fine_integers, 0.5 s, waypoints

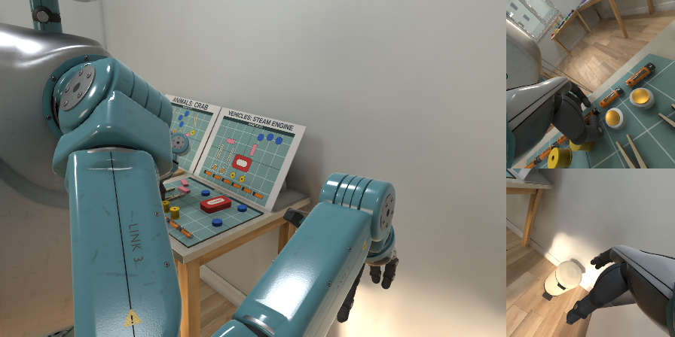R 351 -444 884, 0 0 -100, 100 0 0, 96, tips 15 -12 123, 21 106 124, 4 106 125. L 363 263 752, 0 0 -100, 100 1 0, 12, tips 17 -28 106, 17 -66 107, 7 -44 65. Base. Camera -80 -613 1242, 67 66 -34, 71 -70 4
35062,-44432,88436,22197,22205,11,9600,1504,-1193,12310,2122,10563,12425,405,10616,12530,36324,26319,75158,-22047,-22346,-23,1151,1748,-2827,10583,1747,-6554,10730,670,-4401,6454,0,0,0

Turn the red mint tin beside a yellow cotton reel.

35119,-44461,88393,22198,22223,-16,9600,1501,-1190,12311,2123,10560,12426,403,10614,12531,36324,26319,80358,-21938,-22452,-27,1014,1722,-2799,10606,1747,-6554,10830,665,-4378,7435,-17,29,1
